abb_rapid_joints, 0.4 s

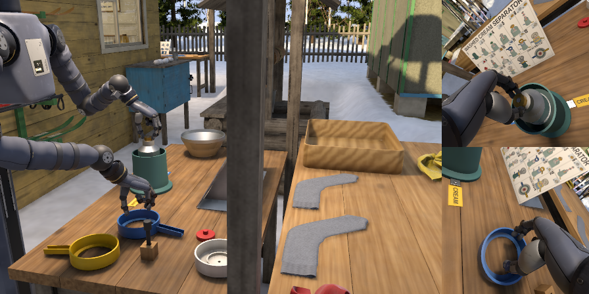R joints 20 51 -58 104 32 -37 20, 441 -193 72, 0 1 -100, 82 57 1, 53, tips 15 12 125, 24 81 125, 7 81 125, -10 40 66, -21 39 60. L joints 11 31 -34 129 11 -88 40, 435 145 216, 0 0 -100, -100 10 0, 25, tips 15 -27 124, 24 -68 126, 6 -66 125, -10 -40 61, -21 -39 55. Torso joints 810. Base. Camera 669 -1315 614, 3 96 -29, 100 -3 -1
T_ROB_R: MoveAbsJ [19.9,51.4,-58.0,104.3,32.5,-37.4,20.2], vmax, fine, tool0;
T_ROB_R: g_MoveTo 53.5;
T_ROB_R: Set_thumb [15.4,12.3,124.5];
T_ROB_R: Set_index [24.2,80.7,125.3];
T_ROB_R: Set_middle [6.6,80.8,125.0];
T_ROB_R: Set_ring [-9.9,40.3,65.9];
T_ROB_R: Set_little [-21.4,39.3,59.8];
T_ROB_L: MoveAbsJ [11.4,31.2,-34.3,129.1,10.9,-87.8,40.0], vmax, fine, tool0;
T_ROB_L: g_MoveTo 24.9;
T_ROB_L: Set_thumb [14.7,-26.8,124.4];
T_ROB_L: Set_index [23.5,-67.6,125.5];
T_ROB_L: Set_middle [6.2,-65.9,125.1];
T_ROB_L: Set_ring [-10.0,-39.9,61.4];
T_ROB_L: Set_little [-20.8,-39.2,55.4];
Set_torso [810.3];
Set_base [0.0,0.0,0.0];

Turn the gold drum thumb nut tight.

T_ROB_R: MoveAbsJ [19.9,51.4,-58.1,104.2,32.6,-37.3,20.2], vmax, fine, tool0;
T_ROB_R: g_MoveTo 53.6;
T_ROB_R: Set_thumb [15.5,12.4,124.5];
T_ROB_R: Set_little [-21.2,39.4,59.9];
T_ROB_L: MoveAbsJ [15.4,42.1,-34.4,125.4,36.4,-71.4,14.8], vmax, fine, tool0;
T_ROB_L: g_MoveTo 10.2;
T_ROB_L: Set_thumb [15.2,-36.8,121.3];
T_ROB_L: Set_index [22.9,-61.7,124.7];
T_ROB_L: Set_middle [6.2,-62.5,124.2];
T_ROB_L: Set_ring [-9.9,-41.0,57.1];
T_ROB_L: Set_little [-21.1,-40.1,52.3];
